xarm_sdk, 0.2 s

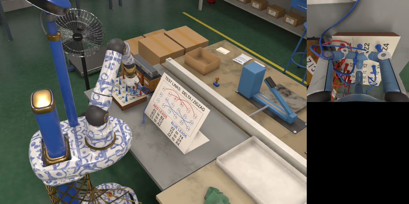R 342 415 97, 9 8 -99, -96 26 -7, 5, tips 0 -14 134, 5 2 130, -7 9 132. Base. Camera -19 -1106 1359, 24 72 -65, 95 -30 1
arm.set_servo_cartesian([342.1, 415.3, 96.7, -176.2, 5.8, -104.5])
arm.set_gripper_position(28)
arm.move_thumb(0.0, -14.3, 133.8)
arm.move_index(5.3, 2.4, 130.5)
arm.move_middle(-6.7, 8.6, 132.4)
base.move(0.0, 0.0, 0.0)

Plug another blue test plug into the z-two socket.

arm.set_servo_cartesian([341.8, 414.6, 90.4, -176.2, 6.0, -104.6])
arm.set_gripper_position(0)
arm.move_thumb(0.0, -9.3, 130.8)
arm.move_index(2.8, 1.7, 129.0)
arm.move_middle(-3.7, 2.6, 129.4)
